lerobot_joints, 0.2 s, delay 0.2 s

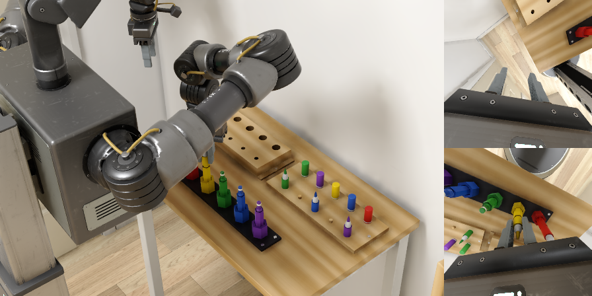R joints 102 -4 -110 110 -67 5 -14, 395 9 116, 0 0 -100, -61 79 0, 18. L joints 124 48 -120 121 -75 17 117, 450 336 231, 1 0 -100, -68 -73 0, 45. Torso joints 715. Base. Camera -373 -1194 1316, 44 64 -64, 80 -59 -5
{"right_j1.pos": 102.5, "right_j2.pos": -4.2, "right_j3.pos": -109.6, "right_j4.pos": 110.3, "right_j5.pos": -66.8, "right_j6.pos": 4.9, "right_j7.pos": -14.2, "right_grip.pos": 16, "left_j1.pos": 123.8, "left_j2.pos": 48.0, "left_j3.pos": -119.7, "left_j4.pos": 121.2, "left_j5.pos": -75.3, "left_j6.pos": 16.7, "left_j7.pos": 116.6, "left_grip.pos": 41, "t1.pos": 714.9, "forward.pos": 0.0, "left.pos": 0.0, "turn_left.pos": 0.0}

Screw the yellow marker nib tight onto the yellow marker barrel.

{"right_j1.pos": 100.8, "right_j2.pos": -3.7, "right_j3.pos": -108.3, "right_j4.pos": 109.9, "right_j5.pos": -68.5, "right_j6.pos": 4.1, "right_j7.pos": 41.8, "right_grip.pos": 11, "left_j1.pos": 123.7, "left_j2.pos": 48.0, "left_j3.pos": -119.7, "left_j4.pos": 121.1, "left_j5.pos": -75.3, "left_j6.pos": 16.6, "left_j7.pos": 116.5, "left_grip.pos": 41, "t1.pos": 715.6, "forward.pos": -0.1, "left.pos": 0.0, "turn_left.pos": 0.0}
